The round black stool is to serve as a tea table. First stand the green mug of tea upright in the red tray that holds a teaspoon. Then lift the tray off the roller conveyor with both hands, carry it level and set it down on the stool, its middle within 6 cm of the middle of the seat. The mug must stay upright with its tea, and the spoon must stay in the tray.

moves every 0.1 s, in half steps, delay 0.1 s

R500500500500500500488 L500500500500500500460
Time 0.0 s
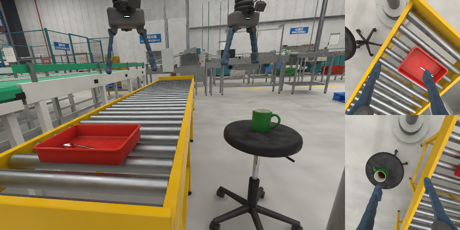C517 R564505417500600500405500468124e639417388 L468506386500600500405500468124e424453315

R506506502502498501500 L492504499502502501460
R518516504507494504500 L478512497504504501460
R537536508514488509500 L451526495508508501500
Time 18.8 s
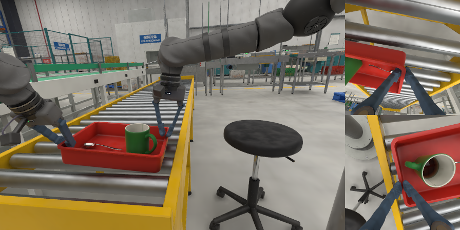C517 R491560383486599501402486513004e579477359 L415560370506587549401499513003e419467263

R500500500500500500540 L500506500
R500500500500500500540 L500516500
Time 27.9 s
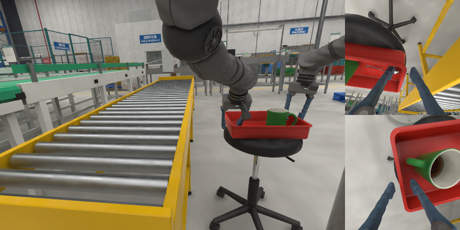C517 R637569437486599502402486513046e658468362 L561569423507587549401500514046e507490327

R513382498 L493392456
R513368498 L492376458
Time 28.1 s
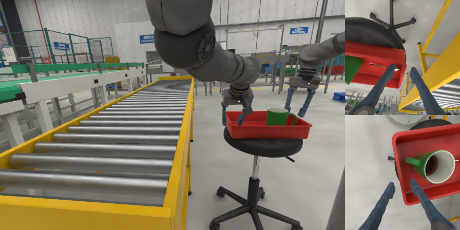C517 R639561437487599502402486513046e664464360 L561561419507587550401501514046e503493323

R509378497 L493382464e477520474
R507402498 L494404473
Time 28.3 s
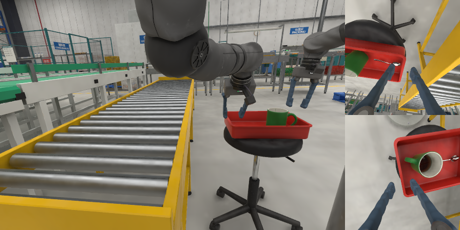C517 R639550437487599503402486513046e670459359 L560551416508586550401501514046e501495320

R504434499 L495436484
R503464499 L499466491
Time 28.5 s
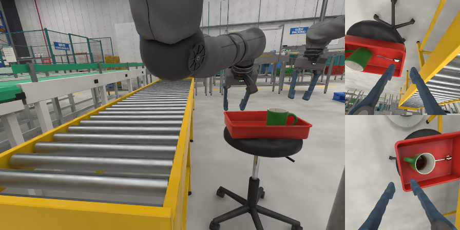C517 R640543436487599502402486513046e673456358 L559545414507586550401501514046e500496319

hold
hold
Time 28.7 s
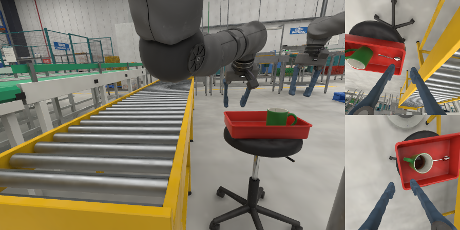C517 R640542436487599502402486513046e673455358 L559543414507587550401500514046e500496319

hold
hold
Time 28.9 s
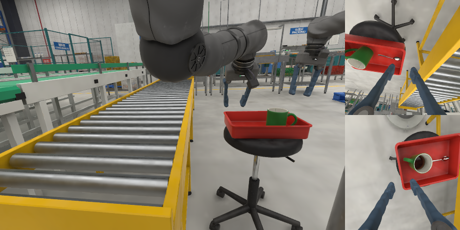C517 R640541436486599502402486513046e673455358 L559543414507587549401500514046e500496319

hold
hold
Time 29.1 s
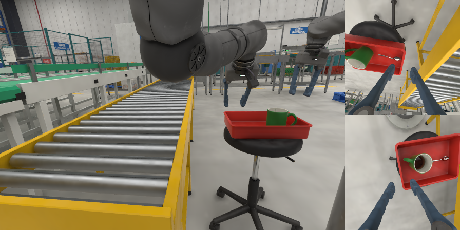C517 R640542436486599502402486513046e673455358 L559543414507587549401500514046e500496319

hold
hold
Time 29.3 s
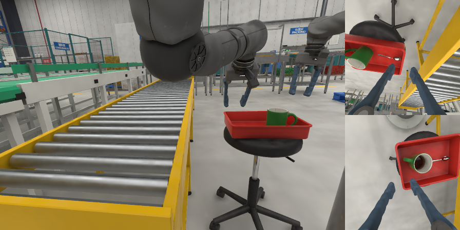C517 R640542436486599502402486513046e673455358 L559543414507587550401500514046e500496319

hold
hold
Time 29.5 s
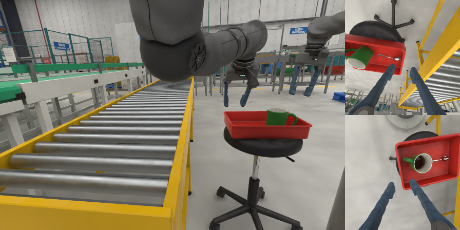C517 R640542436486599502402486513046e673455358 L559543414507587550401500514046e500496319

done
